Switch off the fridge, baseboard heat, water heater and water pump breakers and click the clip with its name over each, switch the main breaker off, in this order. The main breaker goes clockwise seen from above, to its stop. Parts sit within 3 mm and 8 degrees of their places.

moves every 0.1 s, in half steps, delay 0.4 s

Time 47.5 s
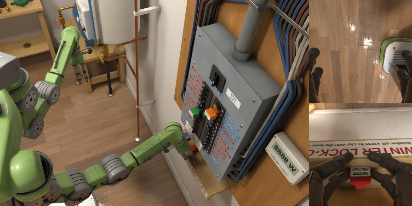C552 R548828431535593514462500592020t518482647i518519646m482526647r482473646e463771377 L405792534500600500540500408126t518574647i518426647m482426647r482574647e383757466

Rt500505500i500495500
Rt500505500i500495500
Rt500504500i500495500
Rt500501499i500499499m500497499r500501500
Rt500508496i500487494m500485496r500513497
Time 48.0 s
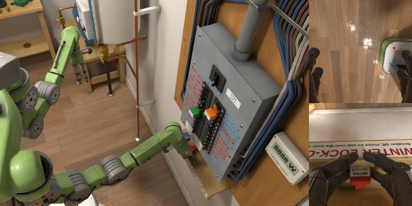C552 R548828430535593514462500592004t518491647i518511647m482526647r482472646e463771377 L405792534500600500540500408126t518574647i518426647m482426647r482574647e383757466

Rt500519489i500472483m500469487r500530489
Rt500528481i500460470m500456475r500544477
Rt500530479i500459467m500455472r500546474
Rt500529479
hold
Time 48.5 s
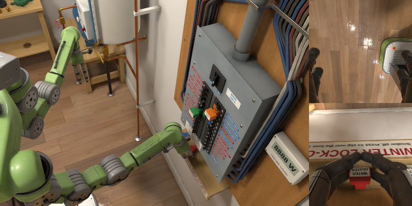C552 R548828430535593514462500592000t518495646i518507646m482523646r482473646e463771377 L405792534500600500540500408126t518574647i518426647m482426647r482574647e383757466

Rm500456473
hold
R494492496
R481478490
R467464481
R454450470
R445440463
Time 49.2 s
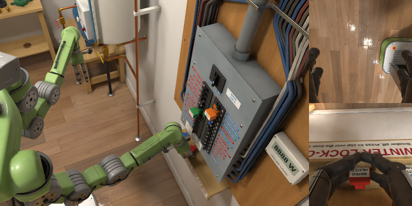C552 R548827430535593514462500592000t518497645i518506645m482521646r482474646e462771377 L405792534500600500540500408126t518574647i518426647m482426647r482574647e383757466

R443428458
R453418456
R474406459
R493400464
R505394468
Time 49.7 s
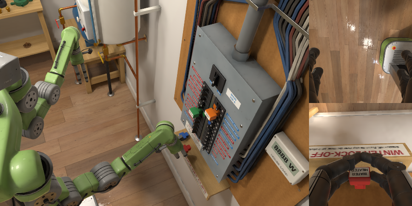C552 R537815424535592515461500592000t518497645i518506645m482521646r482474646e454776372 L405792534500600500540500408126t518574647i518426647m482426647r482574647e383757466

R510394470
R512392470
R512392470
R512392470
R510392470
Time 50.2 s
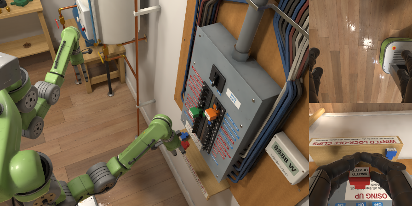C552 R533786413535592515461500592000t518497645i518506645m482521646r482474646e454766368 L405792534500600500540500408126t518574647i518426647m482426647r482574647e383757466

R512394470
R512394470
R512392470
R510396470
R510398470
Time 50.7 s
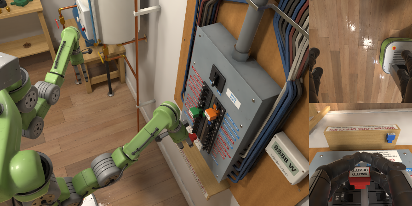C552 R536757406535593515461500592000t518497645i518506645m482521646r482474646e461746368 L405792534500600500540500408126t518574647i518426647m482426647r482574647e383757466

R515412477
R522440491e517438500
R523468500
R513486501
hold
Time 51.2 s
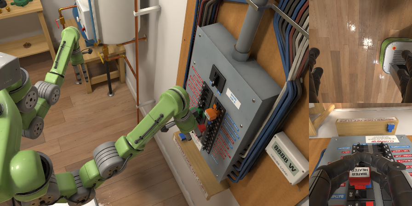C552 R540731399534593514461500592000t518497645i518506645m482521646r482474646e465726366 L405792534500600500540500408126t518574647i518426647m482426647r482574647e383757466

hold
hold
hold
hold
R497502497
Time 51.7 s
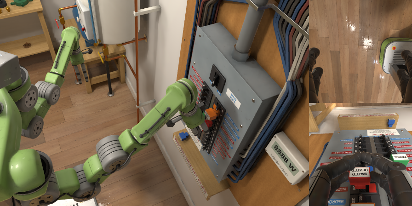C552 R544725399534593514462500592000t518497645i518506645m482521646r482474646e468716366 L405792534500600500540500408126t518574647i518426647m482426647r482574647e383757466

hold
hold
hold
hold
R499498496
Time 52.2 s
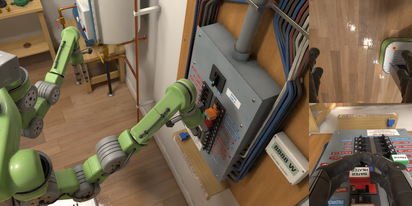C552 R543725399534593514462500592000t518497645i518506645m482521646r482474646e468717366 L405792534500600500540500408126t518574647i518426647m482426647r482574647e383757466

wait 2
R499498498
R501498502500500496500
R504500505
R507500502
R509498501499500498500
R509498501
R507500502
